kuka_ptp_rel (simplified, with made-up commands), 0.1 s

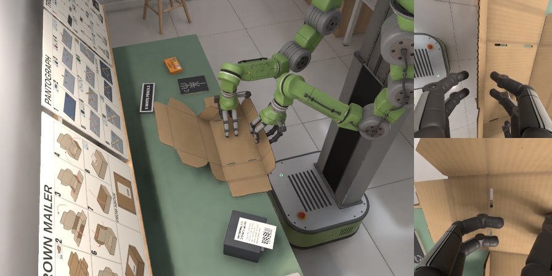R joints -16 0 27 79 119 138 56, 472 -124 810, 0 -15 -99, 8 99 -15, 68, tips 18 21 114, 18 105 127, -18 105 127, -18 17 119. L joints -33 -22 23 112 130 119 -13, 386 48 838, 33 0 -95, 94 -7 33, 38, tips 18 20 147, 18 -34 146, -18 -34 146, -18 21 147. Torso joints 728. Base. Camera 823 894 1919, -17 -63 -76, -96 27 -1

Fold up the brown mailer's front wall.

R: GRIP(53.2)
L: GRIP(33.2)
L: SET_thumb({thumb_x 0.0, thumb_y -1.6, thumb_z 0.0})
L: SET_ring({ring_x 0.0, ring_y -3.3, ring_z 0.0})
